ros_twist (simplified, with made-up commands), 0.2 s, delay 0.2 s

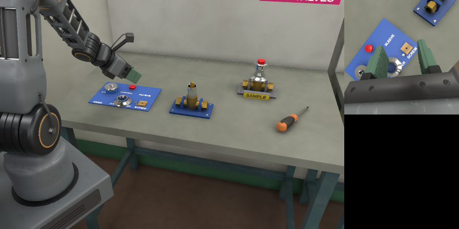R 478 145 959, 70 -21 -69, -28 -96 1, 54. Base. Camera -95 -588 1430, 59 57 -57, 68 -73 -2

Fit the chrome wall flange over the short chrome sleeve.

twist: {linear: {x: -0.078, y: 0.104, z: -0.106}, angular: {x: 0.04, y: -0.01, z: 0.19}}
gripper: {position: 0.054}
cmd_vel: {linear: {x: 0.000, y: 0.000}, angular: {z: 0.00}}
